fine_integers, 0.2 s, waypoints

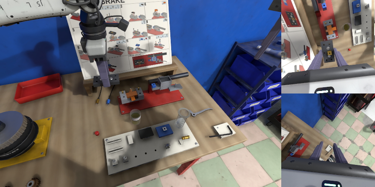R 453 -346 286, 18 -18 -97, -71 -70 0, 44. L 529 131 145, -1 1 -100, -98 -18 1, 48. Base. Head 0 48. Camera 149 0 481, 67 0 -74, 0 -100 0
45252,-34648,28644,27856,-11590,3600,4417,52860,13117,14509,-24092,20161,134,4764,0,0,0,4,8364

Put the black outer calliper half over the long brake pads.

45214,-34665,28657,27875,-11664,3654,4417,52361,4584,11393,-25132,18859,5,3750,0,1,1,-160,8366
